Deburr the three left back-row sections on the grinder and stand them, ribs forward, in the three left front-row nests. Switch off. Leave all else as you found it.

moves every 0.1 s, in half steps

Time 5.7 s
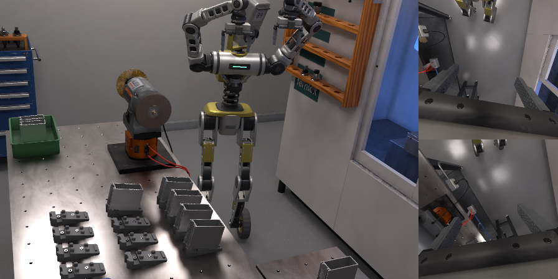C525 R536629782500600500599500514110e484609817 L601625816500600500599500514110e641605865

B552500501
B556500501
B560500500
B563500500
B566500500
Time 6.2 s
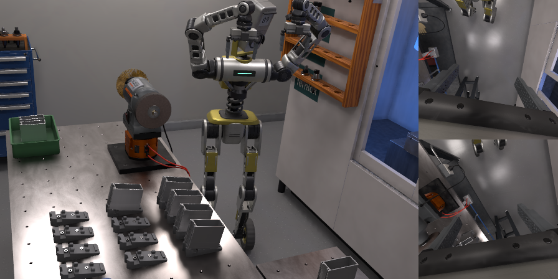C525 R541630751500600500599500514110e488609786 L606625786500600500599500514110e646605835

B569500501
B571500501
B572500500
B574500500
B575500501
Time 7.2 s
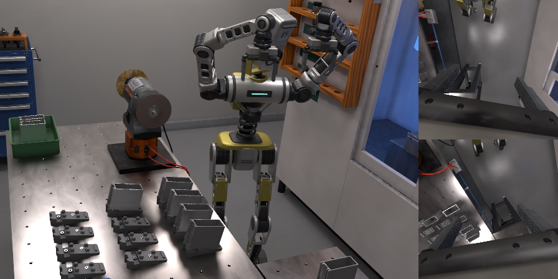C525 R553630673500600500599500515110e500609709 L617625708500600500599500515110e657605758

B569500500
B567500500
B564500501
B561500501
B557500500
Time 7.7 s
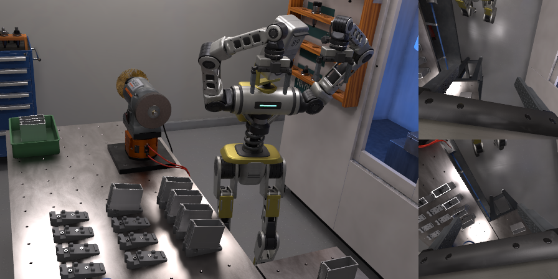C525 R558630641500600500599500515110e506609673 L622625676500600500599500515110e663605723

B553500500
B549500500
B545500501
B540500501
B534500500
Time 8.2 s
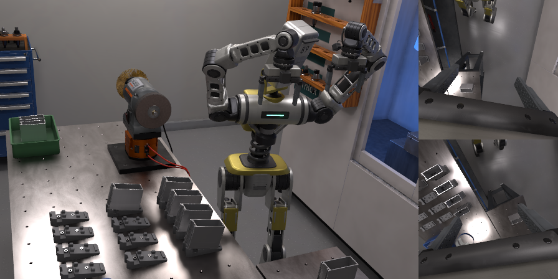C525 R563630613500600500599500515110e510609648 L627625648500600500599500515110e667605698

B529500500
B523500500
B518500500
B512500500
B506500500
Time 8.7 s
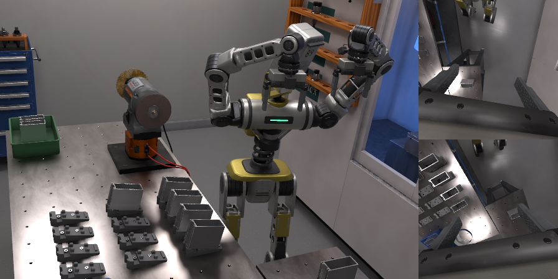C525 R565630601500600500599500515110e511609636 L629625636500600500599500515110e669605686

B501500498
B500500493
B500500486
B500500479
B500500472
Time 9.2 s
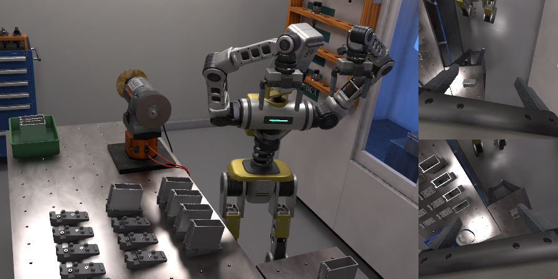C525 R561630601500600500599500511110e509609639 L626625634500600500599500511110e668605682

R498500501 L498500501 B500500466
B500500459
B500500453
L499500498 B500500447
R498500501 B500500442
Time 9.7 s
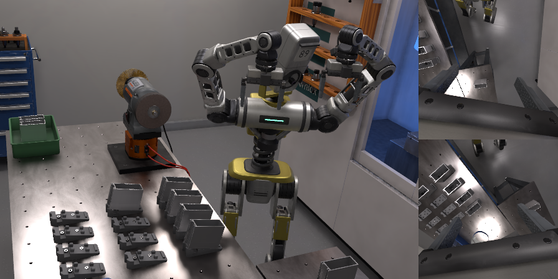C525 R545630605500600500600500495110e500609650 L615625627500600500600500495110e663604667

R498500501 B500500437
B500500432
B500501428
B500501424
L500500500 B500500422
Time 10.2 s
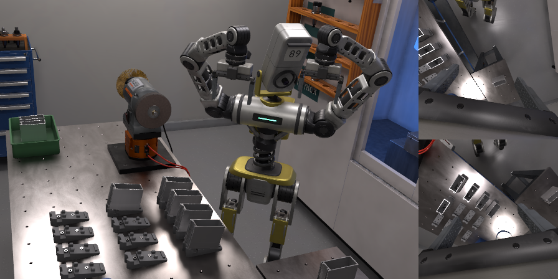C525 R521630616500600500595500470110e489609671 L594625619500600500595500470110e652604646

B500499419
B500500417
R498500501 L498500501 B500500415
B500500415
B500500415
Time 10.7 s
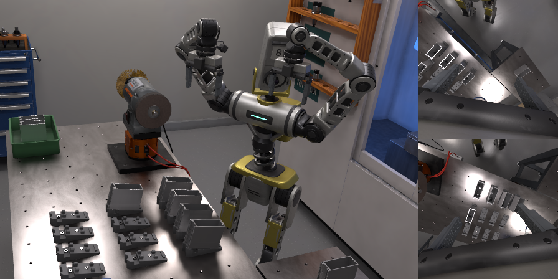C525 R497630636500600500582500442110e483609699 L568625617500600500582500442110e631604624

B500500415
B500500416
B500500418
B500500420
B500500422
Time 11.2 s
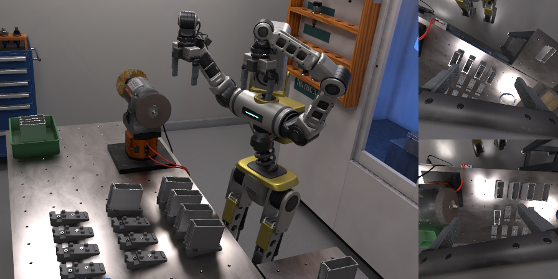C525 R482630660500600500562500422110e487609727 L544625622500600500562500422110e604604611

B500500426
B500500430
B500500434
B500500438
B500500443
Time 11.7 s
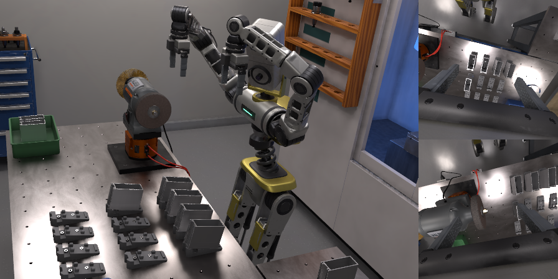C525 R474630688500600500537500407110e496609748 L523625634500600500537500407110e580604606

B500500449
L502500499 B500500455
R500500497 B500500462
B500500468
B500500475
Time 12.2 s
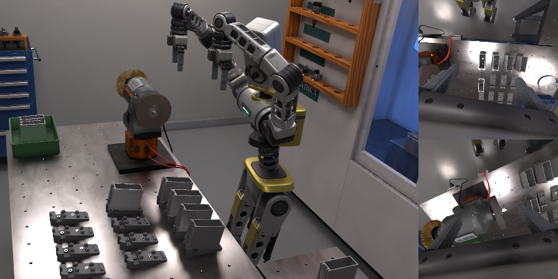C525 R473630704500600500522500402110e504609760 L512625643500600500522500402110e564604606

B500500481
B500500488
L502500499
hold
R500500497
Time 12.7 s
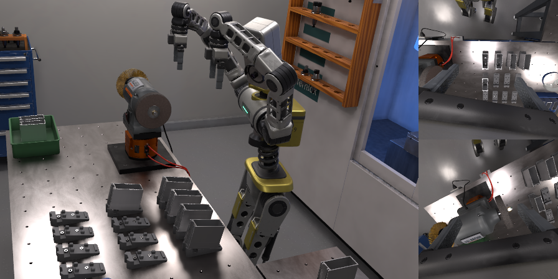C525 R473630708500600500518500402110e507609763 L510625645500600500518500402110e561605607

hold
R500500500
hold
hold
L489512496508494497460e486512485
L478526491514486492460e474524472
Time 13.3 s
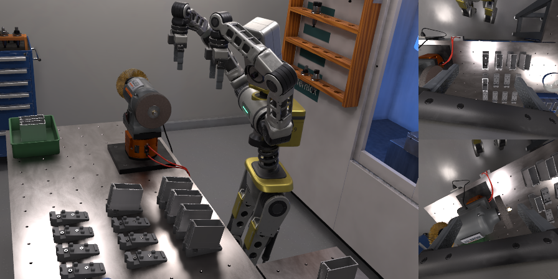C525 R473630708500600500518500402110e507609762 L510626645501600502520502402108e560605605

L468538484520480490460
L461544482524476489460
L460546483528474487460
L458546481526476485462
L457546482525476486500
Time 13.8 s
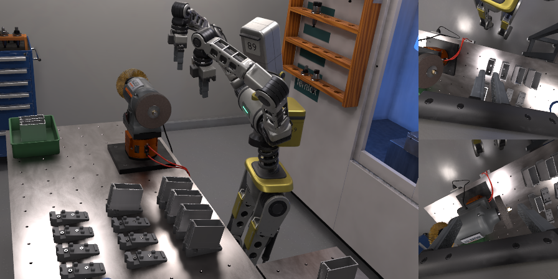C525 R473630708500600500518500402110e507609762 L500637640510596525541519411000e553614597

L457546482526474488500
L457544482528474487500e486530475
L456544481528474487500
L456544481526474488500
L456544481526474488500
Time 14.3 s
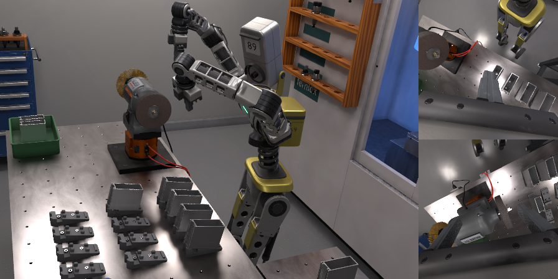C525 R473630708500600500518500402110e507609762 L488649636512586550564532430000e548623590

L456542481526474488500e478548474
L456542481526474488500
L456544481525474486500
L456544481526474485500
L453542480526476488500
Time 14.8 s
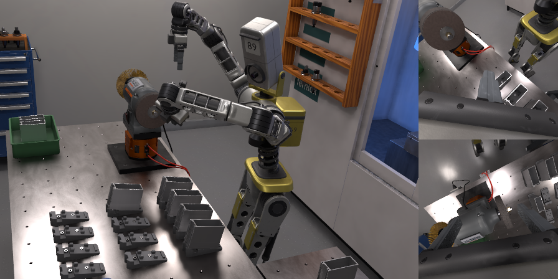C525 R473630708500600500518500402110e507609762 L476661631508569572582536456000e543634585

L453542480526476488500e482548486
L453542480526474488500
L453542478528474487500
L453542478526474488500
L452542479525474486500
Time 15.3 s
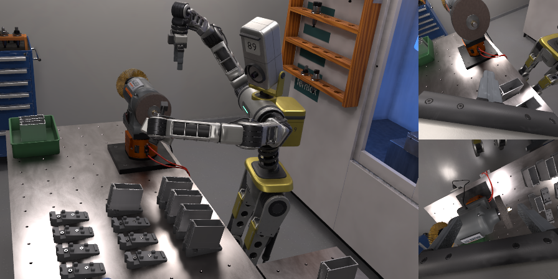C525 R473630708500600500518500402110e507609762 L463672625496549587593533486000e537646582

L453542478525474486500
L450542477526474488500
L450542477528474487500
L450542477528474487500
L452542476526474488500
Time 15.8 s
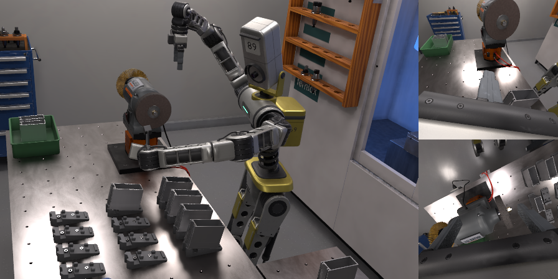C525 R473630708500600500518500402110e507609762 L450683619479528594597520515000e531658583

L451542474525474486500
L451542474525474486500
L454540475526474488500
L462534479520478490500
L472524486514486492500
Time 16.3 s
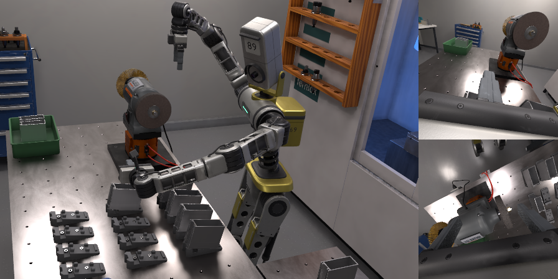C525 R473630708500600500518500402110e507609762 L438694612461511591592503539000e525671587

L485512494508492497500
hold
hold
hold
hold
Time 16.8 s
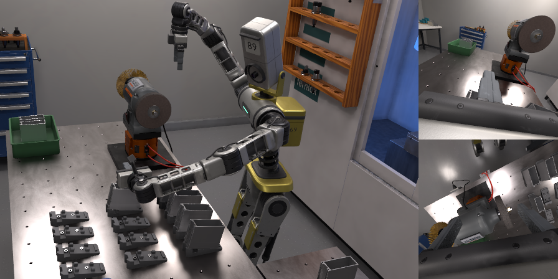C525 R473630708500600500518500402110e507609762 L436696612458509590591500542000e524673588

B500500493
B500500482
B500500468
L498500504 B500500456
R500500503 B500500445
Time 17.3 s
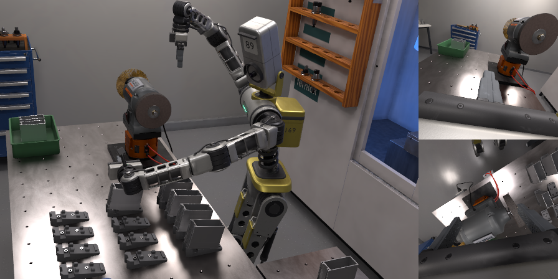C525 R474630719500600500508500400110e512609768 L427696627468509594595500532000e514673593

B500500437
L498500501 B500500430
R501500502 B500500425
B500500423
L501498502 B500500424
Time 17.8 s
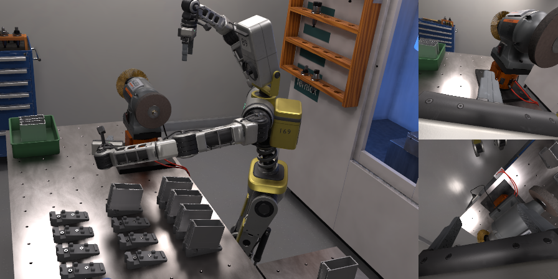C525 R483630745500600500481500402110e532609782 L412696670494509599600500506000e488673613

B500500427
B500500433
B500500440
B500500449
B500500460
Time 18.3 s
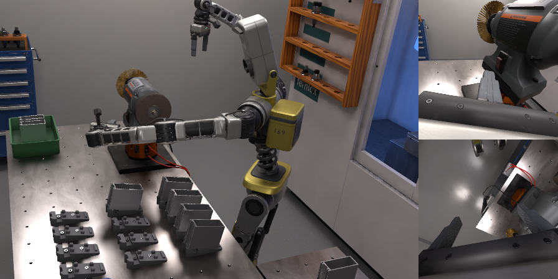C525 R495630765500600500459500409110e552609790 L409696707517509598599500483000e469673635

R499500498 L499500496 B500500473
B500500486
R498500497 L498502494
hold
hold
